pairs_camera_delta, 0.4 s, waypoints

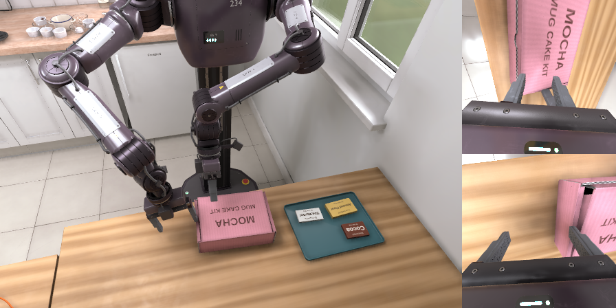R -163 207 873, 22 72 66, 96 -28 0, 100. L -55 121 883, 6 94 34, 16 32 -93, 45. Base. Camera 849, 2 -69 -73

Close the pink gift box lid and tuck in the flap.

R: position x=-1 y=+3 z=+4 rotation rx=-0.4 ry=-0.8 rz=+1.2 grip=-1 | L: position x=-1 y=-1 z=+4 rotation rx=+1.2 ry=-0.1 rz=+0.1 | base forward=+0 left=+0 turn_left=+0.0
